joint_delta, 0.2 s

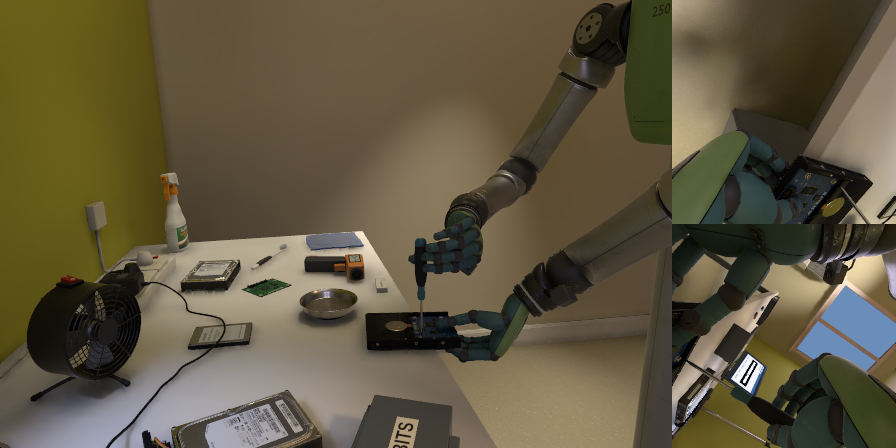R joints 16 25 -43 95 -81 10 23, 572 -8 143, 97 23 -9, -23 97 1, 13, tips 14 30 126, 21 58 124, 4 58 124, -12 66 122, -27 70 109. L joints 63 15 -126 87 -9 -52 -80, 527 -25 4, 84 -54 -6, -5 -18 98, 10, tips 16 -31 126, 22 -58 125, 5 -55 121, -11 -54 120, -28 -62 109. Camera 878 607 373, -25 -94 -24, -96 27 -4

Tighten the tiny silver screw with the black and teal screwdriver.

R483469588460580665390487t503528490i499487495m501489494r500500501l500500500 L499499500497501501500490t501477493i499506498m500506497r499501500l500499500
